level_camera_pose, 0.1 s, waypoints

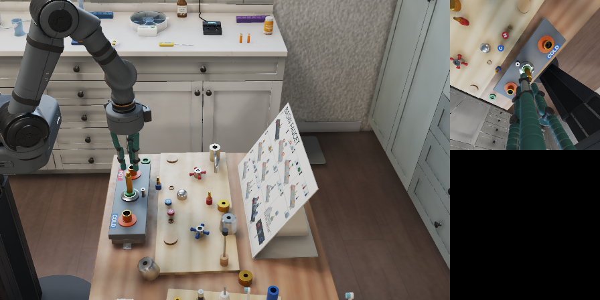R -246 921 1139, 1 100 0, -10 0 -99, 27. Base. Camera 1093, 2 60 80, 100 -4 0
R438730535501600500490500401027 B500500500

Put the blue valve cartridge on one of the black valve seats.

R446729543500600500515500401026
